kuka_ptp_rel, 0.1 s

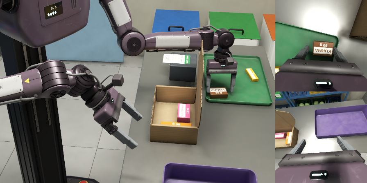R joints 26 49 -42 123 -47 -43 80, 491 -78 229, 59 39 -71, 55 -83 0, 110. L joints 18 5 55 74 -8 -92 -94, 427 519 33, 14 -15 -98, -74 -67 0, 84. Torso joints 890. Base. Camera 1061 -741 944, -54 63 -56, 76 65 0

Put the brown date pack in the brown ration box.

L: PTP_REL {A1 0.11, A2 0.27, A3 0.04, A4 -0.63, A5 -0.03, A6 0.36, A7 -0.04}
